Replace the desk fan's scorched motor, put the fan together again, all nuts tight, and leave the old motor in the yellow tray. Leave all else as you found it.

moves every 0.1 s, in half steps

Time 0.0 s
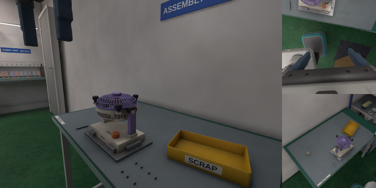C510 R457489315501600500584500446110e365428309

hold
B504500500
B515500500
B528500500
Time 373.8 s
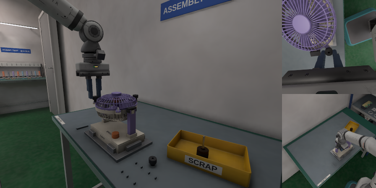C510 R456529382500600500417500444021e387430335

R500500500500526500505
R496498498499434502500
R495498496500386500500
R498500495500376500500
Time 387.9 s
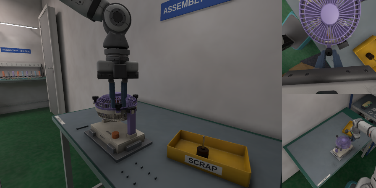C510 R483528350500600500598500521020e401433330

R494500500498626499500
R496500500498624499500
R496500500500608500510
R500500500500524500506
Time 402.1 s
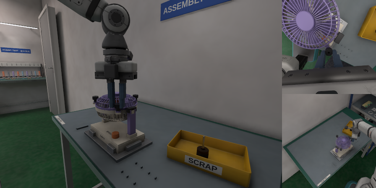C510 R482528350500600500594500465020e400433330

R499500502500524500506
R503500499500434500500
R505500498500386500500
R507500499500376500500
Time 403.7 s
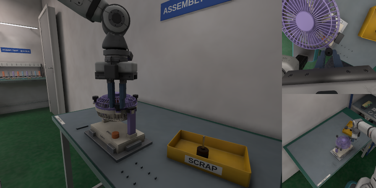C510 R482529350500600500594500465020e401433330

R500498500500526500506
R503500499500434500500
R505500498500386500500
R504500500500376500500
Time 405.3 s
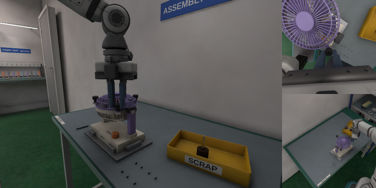C510 R482529350500600500594500466021e401433330

R500500500500526500505
R503500499500434500500
R505500498500386500500
R504498500500376500500
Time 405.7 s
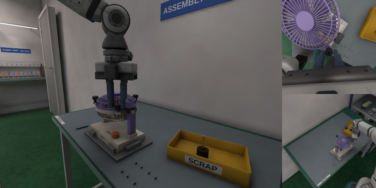C510 R483529350500600500599500488026e401433330

R506498500500376500500
R506500502500376500500
R503502503500376500500
R503500503502392501484
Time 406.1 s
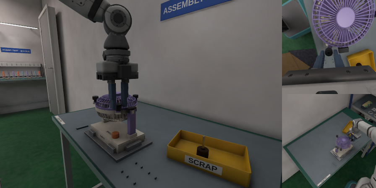C510 R484529351500600500571500570026e402433331

R500500500500474500500
R499500497500566500500
R495500496500614500500
R494500498500624500500
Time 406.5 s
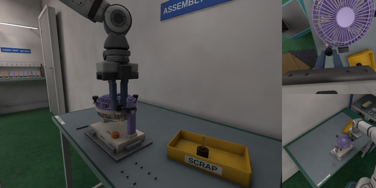C510 R484529351500600500585500552021e401433331

R494500498498624499500
R494500500498626499500
R496500500498626499500
R496500500498608499510
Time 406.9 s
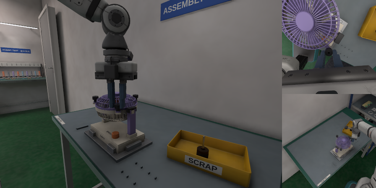C510 R482529350500600500594500465021e401433330

R500500500500524500505
R503500499500434500500
R505500498500386500500
R504498500500376500500
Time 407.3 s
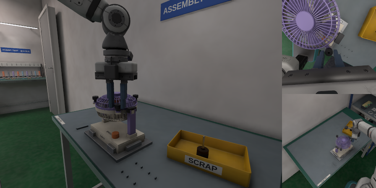C510 R483529350500600500599500488026e401433330

R506500500500376500500
R506500502500376500500
R503500503500374500500
R503500503500392500484
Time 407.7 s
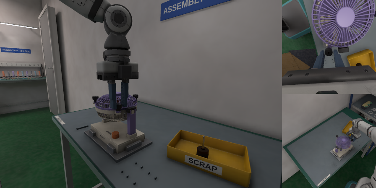C510 R484529351500600500571500570026e402433331

R500500500500476500500
R499500497500566500500
R495498496501614498500
R494498498501624498500
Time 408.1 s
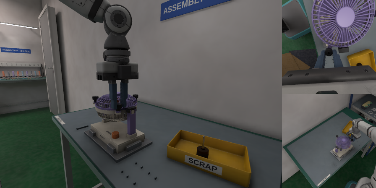C510 R484529351500600500586500552021e401433331

R494498498500624500500
R496498500500624500500
R496498500498624499500
R495498502498616499500
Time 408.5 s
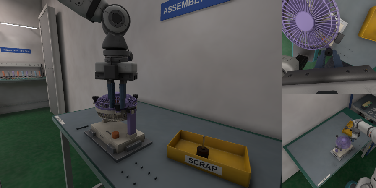C510 R482529350500600500594500465021e401433330

R497498501498574499500
R500498500500530500500
hold
hold
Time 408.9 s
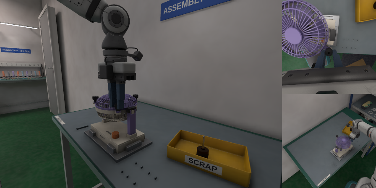C510 R482529351500600500577500436021e401433330

R503498499500450500510
R503498497500400500505
R505498498500376500500
R504498500500376500500
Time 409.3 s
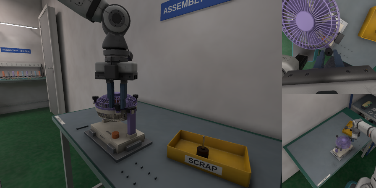C510 R483529350500600500599500488026e401433330

R504500502500376500500
R504502502502376501500
R506502502502376501500
R504500502500392500484
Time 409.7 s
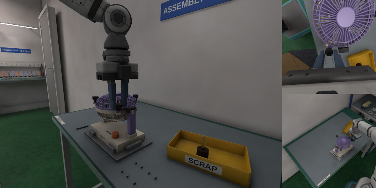C510 R484529351500600500572500570026e402433331

R499500502500474500500
R496498498500566500500
R494500498500616500500
R494500498500626500500
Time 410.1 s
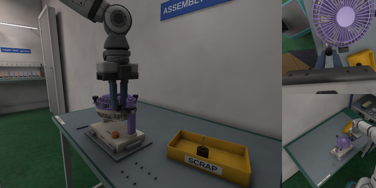C510 R484529350500600500585500552019e402433331

R494500500500624500500
R493498501498624499500
R495498502498624499500
R497500503498608499510
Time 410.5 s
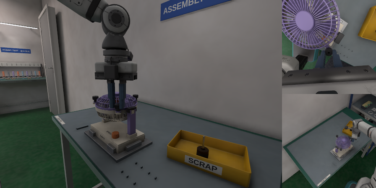C510 R482529350500600500594500465019e401433330

R499500502500526500507
R503500499500434500500
R505498498500386500500
R507498499500376500500
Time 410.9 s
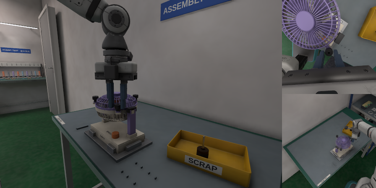C510 R483529350500600500599500488026e401433330

R506500500500376500500
R504500502500376500500
R503500503500376500500
R503500503500392500484
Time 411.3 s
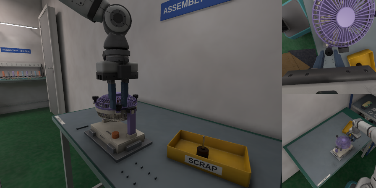C510 R484529351500600500572500570026e402433331

R502500501500474500500
R499500497500566500500
R495500496500614500500
R494500498500624500500
